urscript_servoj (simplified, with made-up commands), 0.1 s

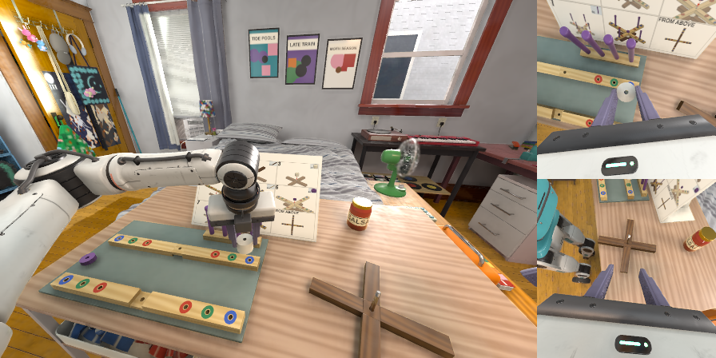R joints 128 65 -118 90 137 -81 116, 464 -269 214, 4 57 -82, 100 -6 0, 59. L joints 100 50 -87 120 82 -100 -79, 449 240 128, 28 19 -94, 55 -84 -1, 41. Torso joints 348. Base. Camera 154 38 476, 82 37 -43, 41 -91 0
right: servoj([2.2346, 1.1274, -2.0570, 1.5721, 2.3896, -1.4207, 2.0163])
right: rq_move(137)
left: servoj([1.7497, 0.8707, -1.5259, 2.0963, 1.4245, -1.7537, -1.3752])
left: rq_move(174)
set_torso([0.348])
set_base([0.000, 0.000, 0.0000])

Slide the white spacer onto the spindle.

right: servoj([2.2354, 1.1273, -2.0563, 1.5709, 2.3912, -1.4222, 2.0162])
left: servoj([1.7730, 0.7155, -1.5372, 2.0342, 1.4478, -1.7406, -1.3280])
left: rq_move(190)
set_torso([0.347])
